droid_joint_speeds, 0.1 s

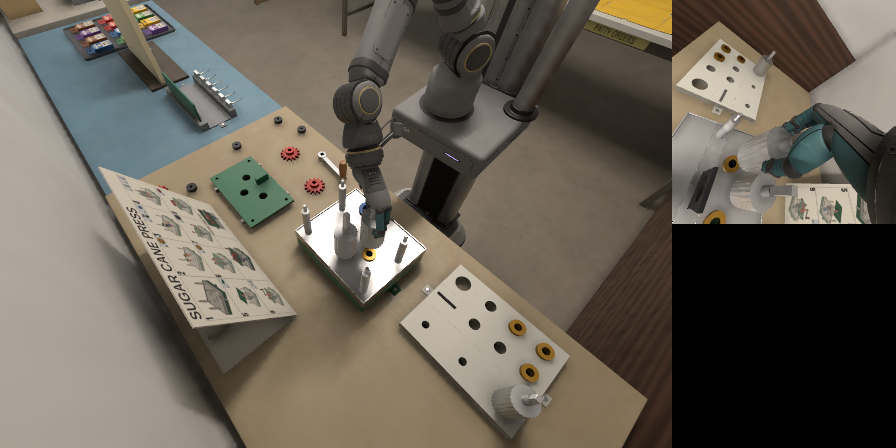R joints 27 31 39 100 20 36 -72, 515 133 220, 1 0 -100, 48 88 0, 45, tips 13 12 105, 17 71 108, 3 68 105. Torso joints 576. Base. Camera 805 325 718, -38 -40 -83, -72 70 -1

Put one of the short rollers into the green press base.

[-0.03, 0.26, -0.04, 0.02, -0.04, -0.22, -0.13, 0.63, 0.000, 0.000, 0.000, 0.000, 0.000, 0.000, 0.000, 0.000, 0.000, 0.000, 0.000, 0.000, 0.00]
